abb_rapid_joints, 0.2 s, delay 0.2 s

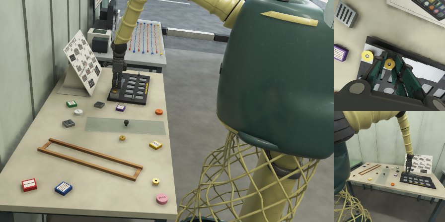R joints 114 7 -14 92 25 -24 130, 753 -403 72, 0 1 -100, 27 -96 0, 23. Torso joints 841. Base. Camera 233 1157 835, 12 -87 -48, -97 -20 13
MoveAbsJ [114.2,6.5,-13.7,92.1,25.3,-24.3,129.6], vmax, fine, tool0;
g_MoveTo 23.3;
Set_torso [840.6];
Set_base [0.0,0.0,0.0];

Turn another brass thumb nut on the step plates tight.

MoveAbsJ [114.6,7.4,-12.7,92.0,22.2,-24.1,124.3], vmax, fine, tool0;
g_MoveTo 33.4;
